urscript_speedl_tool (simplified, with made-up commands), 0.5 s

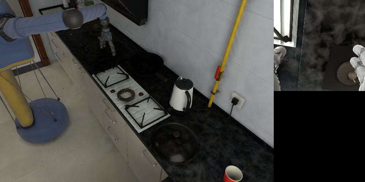R -258 978 1606, 0 100 1, -64 0 77, 147, tips 0 -86 177, 15 84 178, -15 84 178. Base. Camera 1114, 0 68 74, 100 1 0

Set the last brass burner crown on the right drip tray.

speedl(in_tool([0.078, -0.228, 0.008, 0.02, 0.01, 0.21]), a=5)
rq_move(9)
set_thumb([0.000, 0.000, 0.000])
set_index([0.000, 0.000, 0.000])
set_middle([0.000, 0.000, 0.000])
set_base([0.000, 0.000, 0.000])
